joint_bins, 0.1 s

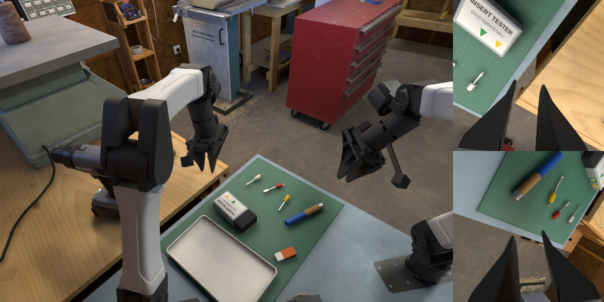R joints 1 -16 127 56 57 9, 263 -196 92, 18 55 -82, 1 83 56, 30. L joints 25 26 75 77 84 -6, 374 140 90, -1 -10 -99, 51 85 -9, 28. Camera -136 141 600, 74 -8 -67, -16 -98 -6

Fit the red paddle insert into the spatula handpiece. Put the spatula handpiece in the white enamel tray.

143 131 126 126 133 108 104 135 128 128 123 127 123 97
